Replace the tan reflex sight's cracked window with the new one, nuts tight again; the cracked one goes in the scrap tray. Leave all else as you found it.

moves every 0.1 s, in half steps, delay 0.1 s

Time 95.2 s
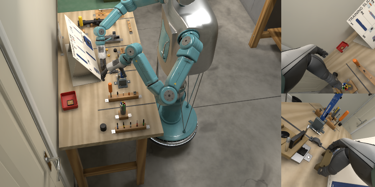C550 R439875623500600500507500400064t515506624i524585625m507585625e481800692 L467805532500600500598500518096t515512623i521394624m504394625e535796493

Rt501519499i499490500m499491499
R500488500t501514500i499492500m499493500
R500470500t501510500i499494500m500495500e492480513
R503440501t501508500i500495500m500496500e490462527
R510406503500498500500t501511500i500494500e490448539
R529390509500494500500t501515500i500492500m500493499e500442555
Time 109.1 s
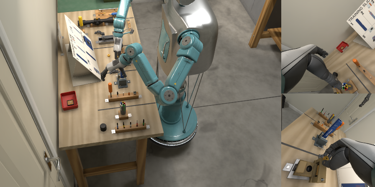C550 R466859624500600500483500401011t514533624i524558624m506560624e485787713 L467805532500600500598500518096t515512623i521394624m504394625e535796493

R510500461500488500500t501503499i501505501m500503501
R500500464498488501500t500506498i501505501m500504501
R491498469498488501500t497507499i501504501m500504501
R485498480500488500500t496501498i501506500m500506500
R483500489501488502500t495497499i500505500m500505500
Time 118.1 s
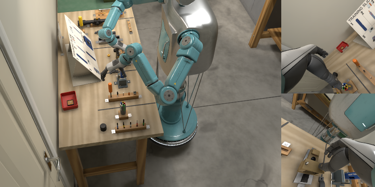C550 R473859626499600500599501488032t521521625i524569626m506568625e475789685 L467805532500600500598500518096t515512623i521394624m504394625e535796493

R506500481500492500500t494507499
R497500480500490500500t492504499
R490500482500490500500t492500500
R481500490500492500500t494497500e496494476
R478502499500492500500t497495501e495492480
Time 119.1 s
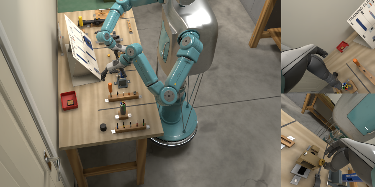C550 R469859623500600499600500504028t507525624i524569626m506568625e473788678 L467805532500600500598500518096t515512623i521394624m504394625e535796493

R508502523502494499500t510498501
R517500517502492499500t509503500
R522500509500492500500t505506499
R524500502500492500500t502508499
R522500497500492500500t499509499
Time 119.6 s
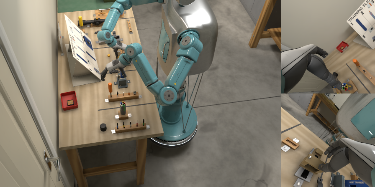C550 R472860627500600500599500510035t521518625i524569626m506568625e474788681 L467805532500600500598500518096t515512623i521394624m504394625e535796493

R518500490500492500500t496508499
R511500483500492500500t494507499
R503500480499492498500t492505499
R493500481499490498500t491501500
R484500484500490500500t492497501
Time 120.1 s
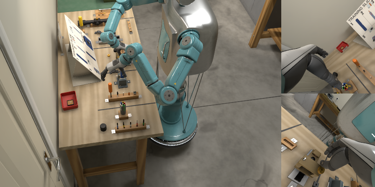C550 R475859625500600500599500516023t520531623i524569626m506568625e474788679 L467805532500600500598500518096t515512623i521394624m504394625e535796493

R478500491500492500500t494494501
R476502498500492500500t497492502
R477502506500492500500t500490502
R479502512501492502500t502488502
R477502512501494502500t505489502
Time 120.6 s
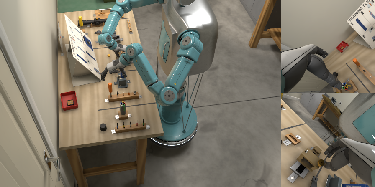C550 R470859623501600500597499525023t508530623i524569626m506568625e473788673 L467805532500600500598500518096t515512623i521394624m504394625e535796493

R470502506501494502500t508492502
R475500500500494500500t509497501
Rt504502500
Rt501505499
Rt499505499
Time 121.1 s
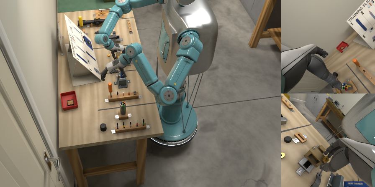C550 R465859624500600500595500530032t516521625i524569626m506568625e473788671 L467805532500600500598500518096t515512623i521394624m504394625e535796493

hold
Rt499503500i500496500m500498501
R499500498t500505500i500494500m500496500
Ri500494500m500495500
Rt500505500i500495500m500495500
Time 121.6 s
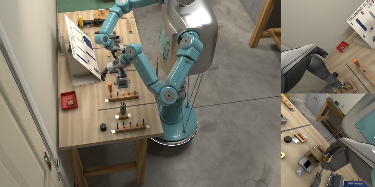C550 R465859624500600500595500530022t515528624i524564626m506565625e473788671 L467805532500600500598500518096t515512623i521394624m504394625e535796493

Rt500504500m500496500
Rt500501500m500499500
Rt501510497i499494498m500496498
Rt501517495i498490497m500493497
R500500500500502500500t501511497i498493498m500495498
R500500500500512500500t501512496i498493498m500495498e498494507
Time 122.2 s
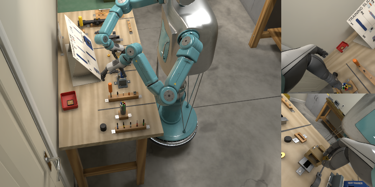C550 R465860624500600500596500529012t516533624i524560625m506560625e473788671 L467805532500600500598500518096t515512623i521394624m504394625e535796493

R500500500500526500500t501513495i498492497m500494497
R500500500500552500500t501514495i499491497m500493497
R500500500500576500500t501513496
R500500500500596500500e510504583
R500500500498606501500
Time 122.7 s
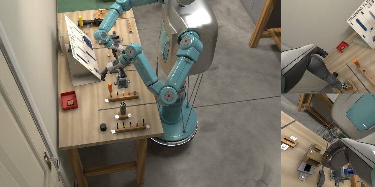C550 R465860624500600501597500477012t515533624i524559625m507560624e474789683 L467805532500600500598500518096t515512623i521394624m504394625e535796493

R500500500498610501500t502515496m499493498
R501500502500610500500t502516495e528496598
R500500500500606500500t503517494i498491497m499492497
R498500501500602500500t503513496i498493498m500494497
R498500501498592501500t503510497i498494498m500495498e522478556
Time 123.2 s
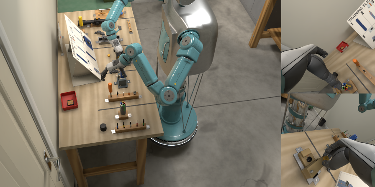C550 R465860624499600501544501410011t514533624i525559625m506560625e480788703 L467805532500600500598500518096t515512623i521394624m504394625e535796493

R500500500497582499500t503508498i498495499m500496499e519484542
R502500499499578498500e527516535
R502502499499580498500t503506499i499496499m500496499e543556532
R502502499500582500500t503504499i499497499m500498499e552584522
R500502500500590500500t503503499
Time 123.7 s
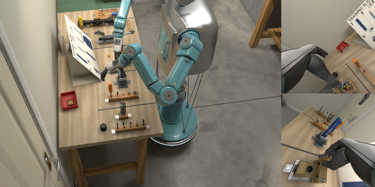C550 R466860624501600500465501406013t514532624i524559626m506561626e490795715 L467805532500600500598500518096t515512623i521394624m504394625e535796493

R498502501501600502500i500499499
R496500501501604502500m500496498
R496500501501596502500t501507498i499498499m499494497
R498500501500574500500t501511497i499495499m499492497
R500500500500540500500t502517494i498491497m499490496
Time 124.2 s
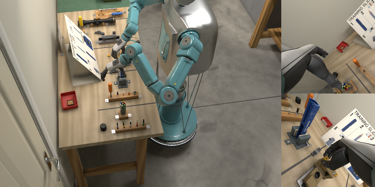C550 R466860624501600500408500462013t515532624i524559625m506561625e496812707 L467805532500600500598500518096t515512623i521394624m504394625e535796493

Rt503520493i498490497m500490496
R499500503501502502500t503518494i498491497m500491496
Rt503516495i498492497
Rt503514496i498493498m500493497
Rt502511497i499495498m500494498
Rt501505499i499498499m500498499
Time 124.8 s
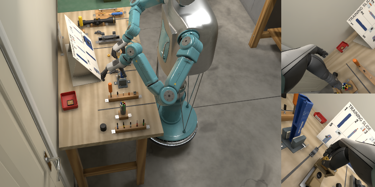C550 R466859624500600500405500468012t515532624i524559625m507561625e496813706 L467805532500600500598500518096t515512623i521394624m504394625e535796493

Rt500500499i500501500m499500500
Rt500499500m500501500
Rt500499500i500501500m500502500
Rt500498500i500502500m500503500
Rt500496500i500505500m500505500
Rt500489500i500513499m500510500
Rt500488500i499515499m500512500
Ri499511500
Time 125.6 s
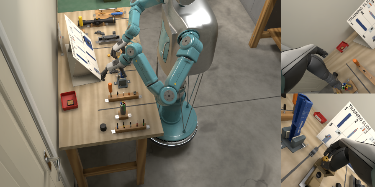C550 R466860624500600500405500468030t515524624i524569625m506569625e496813706 L467805532500600500598500518096t515512623i521394624m504394625e535796493

hold
hold
hold
hold
R502498499
R502486499
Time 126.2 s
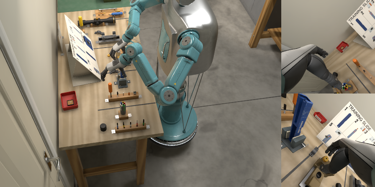C550 R466859624500600500405500468044t515517624i524577625m506576625e496813706 L467805532500600500598500518096t515512623i521394624m504394625e535796493

R498472501
R483462519500496500500
R465460544500492500500
R445472568500488500500
R433490581500484500500
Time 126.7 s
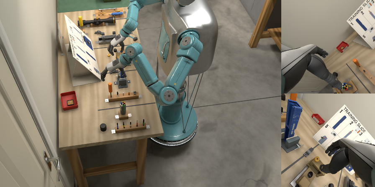C550 R459851632500600500407500463044t515517624i524577625m506576625e496806714 L467805532500600500598500518096t515512623i521394624m504394625e535796493

R433520581500486500500
R440546572500488500500
R458574551500490500500
R475588530500494500500
R488576515e506518492
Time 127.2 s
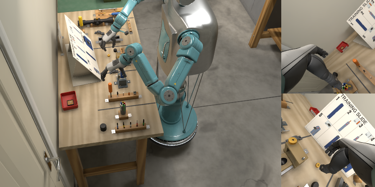C550 R446865648500600500412500453044t515517624i524577625m506576625e501802723 L467805532500600500598500518096t515512623i521394624m504394625e535796493

R494552508500498500500
R498526505
hold
R500502500
hold
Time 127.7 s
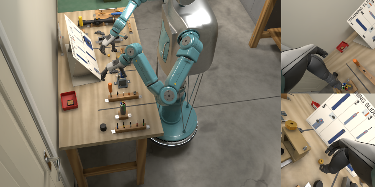C550 R445872649500600500412500452044t515517624i524577625m506576625e501803722 L467805532500600500598500518096t515512623i521394624m504394625e535796493

hold
R500516500t500505500i500496500m500496500
R502532499t500510500i500490500m500490500
R503540501t500512500i500488500m500488500
R500534500t500510500i500488500m500488500
R500520500t500508500i500495500m500495500
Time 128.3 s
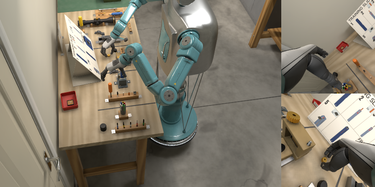C550 R445879649501600500412501452021t515528624i524565626m506564625e502807720 L467805532500600500598500518096t515512623i521394624m504394625e535796493

R500506500t500502500i500495500m500496500
Rt500502500
Rt500507498i500495498m500495498
Rt503525490i498488495m499488494
Rt505538481i497482492m499482490
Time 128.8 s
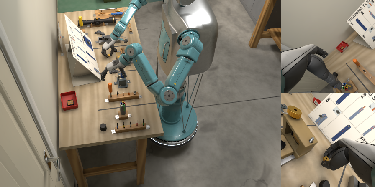C550 R445880649500600500412500452013t515532624i524560625m506560625e502807720 L467805532500600500598500518096t515512623i521394624m504394625e535796493

Rt504533484i497485494m499484492
Rt503530486i497484494
Rt503528487i497485494
R500490500t502523490i498486495m501487494
R500474500t501519493i498489496m501489496
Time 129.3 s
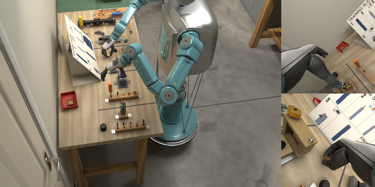C550 R445880649500600500412500452010t516535623i524560625m505560624e502807720 L467805532500600500598500518096t515512623i521394624m504394625e535796493

R501448497500488500500t500516495i498491497m501491497
R505422496500468500500t500513496i498493498m500492497
R509414495500446500500t500510497i499494498m500494497
R512426492500426500500t500507498i499496499m500495498e472418523
R514440491500416500500t499506498i499497499m500496498e463412509
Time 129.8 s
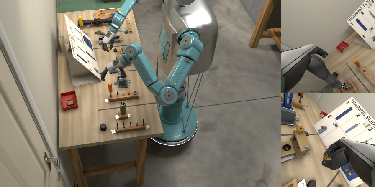C550 R447862648500600501434500425012t516533624i524560625m507560625e499793726 L467805532500600500598500518096t515512623i521394624m504394625e535796493

R510448492500418500500t500508498i499496499e467432497
R512456492499420498500t500511497i499495499m499494498
R516464490499418498500t501514496i499494498m499493497
R517476488499406498500i499493498
R522490484500394500500t500512496i499494498
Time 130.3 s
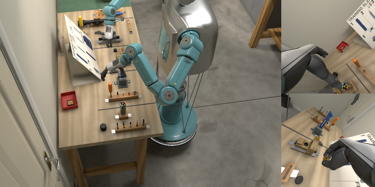C550 R451851646500600501505501400012t516533624i524559625m506560625e491785722 L467805532500600500598500518096t515512623i521394624m504394625e535796493

R523498481500390500500t500511496i499495498m500494497
R524500483500388500500t500510497e449508420
R524500483500388500500t500509497e449502414
R524500483500388500500t501512496m500493497e454496410
R524500483502390499500t501515495i498493498m500492497
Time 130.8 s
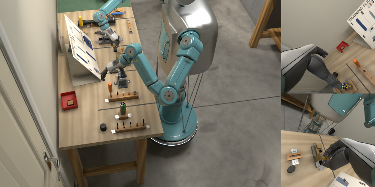C550 R457851641500600499587500451012t515533624i524559625m506560625e479787702 L467805532500600500598500518096t515512623i521394624m504394625e535796493

R523502486503392501500t501517494m500492496
R521508486503400501500t501518494i498492497m499491496
R515514488502414499500t501517494
R511522494502442499500
R504528499500468500500t501516494e498504475
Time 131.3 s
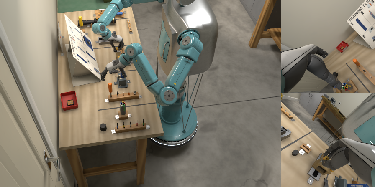C550 R462853638500600500596500529011t515533624i523559625m505560625e474788684 L467805532500600500598500518096t515512623i521394624m504394625e535796493

R500520500500486500500
Rt501517494
hold
Rt501519493i499490496m500490495
Ri499491497
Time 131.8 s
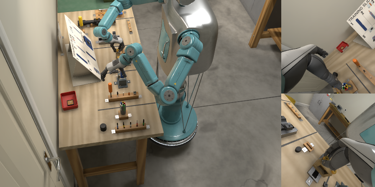C550 R462856638501600500594499535011t516533623i523559625m505560625e474788682 L467805532500600500598500518096t515512623i521394624m504394625e535796493

R501502502m500490496
R503504501t501518493
R503506501
R501508502t501517494
R500508500499502503500t501516495i498492497m500491496
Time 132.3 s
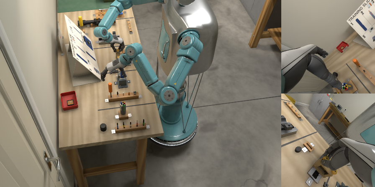C550 R462857638500600500594500534011t516534623i524559625m506560625e474789683 L467805532500600500598500518096t515512623i521394624m504394625e535796493

R500508500t501515495
R500506500500504500500
R500506500500508500500t501514495i498493498
R500504500500518500500
R501502502500530500500
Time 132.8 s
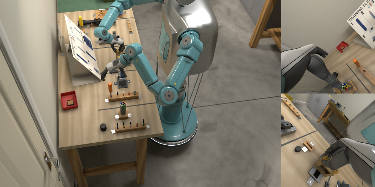C550 R463859638499600500595501530011t515533623i524559625m506560625e475789683 L467805532500600500598500518096t515512623i521394624m504394625e535796493

R501500502500548500500m500492496
R501500502500566500500
R501500502500568500500e513504550
R498500501500558500500
R500500500500554500500
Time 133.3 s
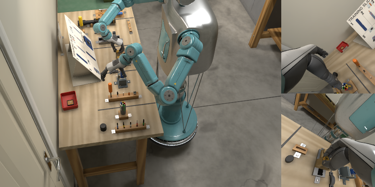C550 R463859638500600500597500477012t515533623i523559625m506560625e478791694 L467805532500600500598500518096t515512623i521394624m504394625e535796493

R501500502500560500500t501516495m500491496
R501500502498548501500i499492497
R500500500498524501500
Rt502516494
R498500501
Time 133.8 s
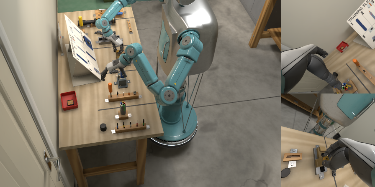C550 R463859638500600500585500448011t514533624i524558625m506560625e481792702 L467805532500600500598500518096t515512623i521394624m504394625e535796493

hold
R503500501t502511497i499495499m500493498
R514500497500498500500t500503499i500498499m500498499e499494503
R528500495502494499500t500499500i500501500m500501500
R536500494501492497500m500502500
R537500491499492498500t501503499i500504500m500504500
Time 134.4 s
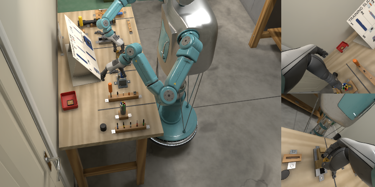C550 R466859638499600500587501450022t513522625i524559625m506561625e481791703 L466805532500600500598500518096t515512623i521394624m504394625e535796493

R533502486499492498500t502507498i500504500m500504500
R528502482499492498500t500508498i500507500m500506500
R517500477499492498500i500507501
R504500475498492501500t495505499
R494500477498492501500t492504499
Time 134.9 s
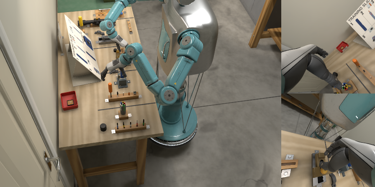C550 R471859635500600500589500455025t521527624i524567625m506567625e481792701 L467805533500600500598500518096t515512623i521394624m504394625e535796493

R486500484500492500500t491501500i500501500m500501501
R481500494500492500500t492497501
R477502502500492500500t495494501
R480502509500492500500t498492502
R484502516500494500500t501491502
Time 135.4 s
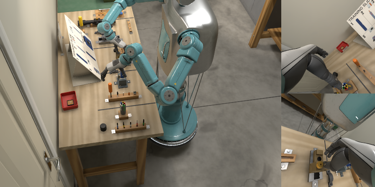C550 R468859633500600500592500461022t510531623i524568625m506568626e479792697 L467805532500600500598500518096t515512623i521394624m504394625e535796493

R490502520500494500500t503492502
R495502523500494500500t505493501
R505500520500494500500t507496501
R512500517500494500500t509499500
R520500510500492500500t507503500
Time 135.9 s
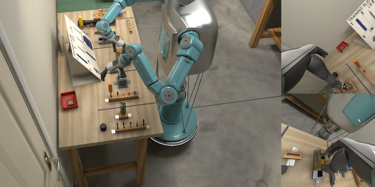C550 R466859638500600500594500466036t513517625i524568625m506568626e480792699 L467805532500600500598500518096t515512623i521394624m504394625e535796493

R524502502502492499500t506505499
R524502496502494499500t503508499
R521500488500494500500t500510499
R516500484498492501500t498510499e494496489
R506500481500492500500t496508499
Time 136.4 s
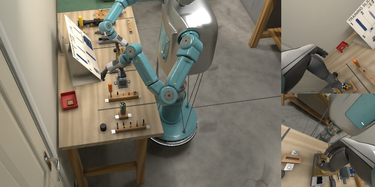C550 R471859638499600500596501471032t521521625i524568625m506568626e480792700 L467805532500600500598500518096t515512623i521394624m504394625e535796493

R497500480499492498500t493507499
R491500480497492499500t490505499
R483500487498494501500t490500500
R478500497500494500500t492495501
R477500506500492500500t495493501
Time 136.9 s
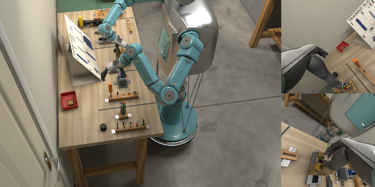C550 R469859634500600500597500477019t513534622i524568625m506568626e478792694 L467805532500600500598500518096t515512623i521394624m504394625e535796493

R479500512500492500500t498490502
R484502516501494502500t501488502
R490502520501494502500t504488502
R499502522500494500500t507491502
R509502520502494499500t509495501
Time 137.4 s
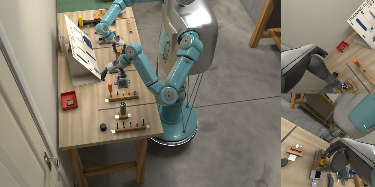C550 R466859637499600500599501483032t508521624i524568625m506568626e478791694 L467805532500600500598500518096t515512623i521394624m504394625e535796493

R518502515502494499500t508500501
R522500507500494500500t507504500
R523500500499492498500t504507500
R521500493499492498500t501510499
R516500486500492500500t499511499
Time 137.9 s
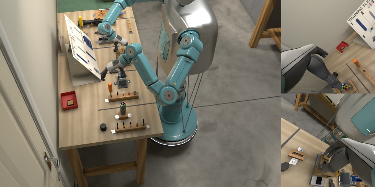C550 R471859640500600500599500489036t521517625i524568625m506568626e479792696 L467805533500600500598500518096t515512623i521394624m504394625e535796493

R510500481500494500500t496511498
R503500478500494500500t493509499
R493500479498492501500t491504499
R482500485498492501500t491500500
R478500491500492500500t492496500
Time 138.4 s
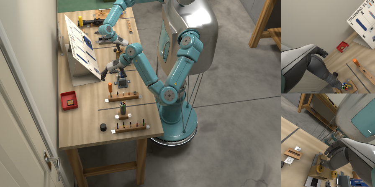C550 R471859636500600500600500495019t517534623i524568625m506568626e478792692 L467805532500600500598500518096t515512623i521394624m504394625e535796493

R477500500500494500500t494492501
R477502506500494500500t496489502
R479502514500494500500t500487503
R483502519500494500500t503486503
R493502522500494500500t506489502
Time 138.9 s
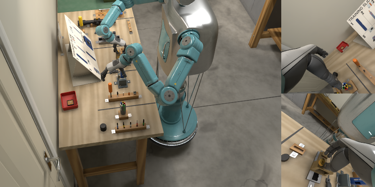C550 R466859637500600500600500501029t506524624i524568625m506568626e477792690 L467805532500600500598500518096t515512623i521394624m504394625e535796493

R503500522500494500500t509494501
R514500516500494500500t509499501e502492516
R519500510500494500500t507504500
R521500505500494500500t505508500
R521500499500492500500t502510499
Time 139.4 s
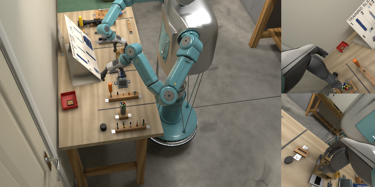C550 R469859641500600500600500507038t519515625i524568625m506568626e477791694 L467805532500600500598500518096t515512623i521394624m504394625e535796493

R518500490500492500500t499511499
R513500483500494500500t496510499
R505500477500494500500t494508499
R497500478500492500500t492504499
R485500482498492501500t491499500
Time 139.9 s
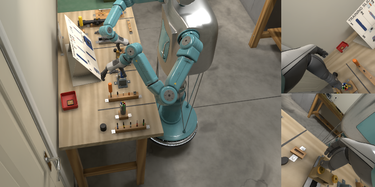C550 R472859639500600500599500512022t521531624i524568625m506568626e477791692 L467805532500600500598500518096t515512623i521394624m504394625e535796493

R479500488498492501500t492495500
R475500496500494500500t494492501
R473500503500494500500t497489502
R475502509501494502500t500486503
R482502515501494502500t503486503
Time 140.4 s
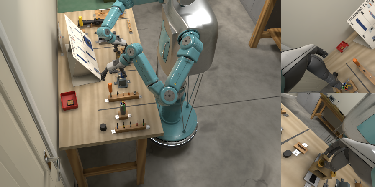C550 R467859637500600500598500519024t507530623i524568625m506568626e476791687 L467805532500600500598500518096t515512623i521394624m504394625e535796493

R490502520500494500500t507488502
R499500522500494500500t509494501
R509500518500494500500t509500500
R515500514500494500500t507504500
R520500508500494500500t504507500
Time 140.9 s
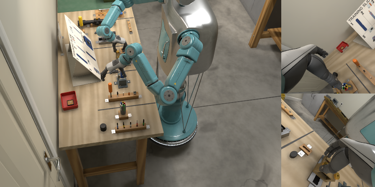C550 R467859642500600500597500524039t517514625i524568625m506568626e476790690 L467805532500600500598500518096t515512623i521394624m504394625e535796493

R522500503500494500500t501510499
R521500495500492500500t498511499
R517500488t496511499
R510500486499496498500t494508499
Rt492504499
